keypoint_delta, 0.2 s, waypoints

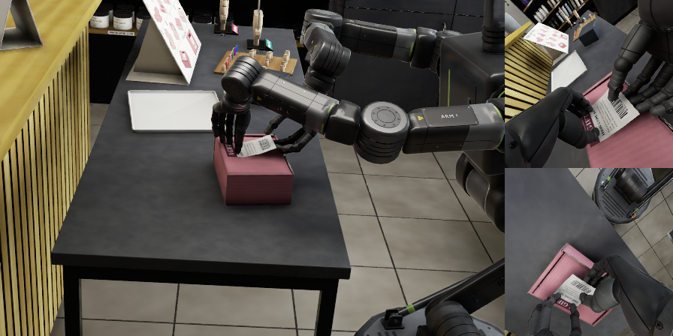R 101 706 1645, -83 54 -16, 53 84 7, 22, tips 15 29 124, 21 64 125, 4 68 125, -12 65 122, -27 67 109. L 17 725 1635, -1 100 0, 16 0 -99, 33, tips 15 -23 124, 21 -71 125, 4 -70 125, -13 -73 122, -28 -75 109. Base. Camera 1614, 3 43 90, 100 -7 0

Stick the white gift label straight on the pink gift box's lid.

R505499502498497499503505500t500500500i500500500m500502501r500500500l500499500 L499513498502500494501501503t500500500i500500500m500499501r500500500l500500500 B500500500
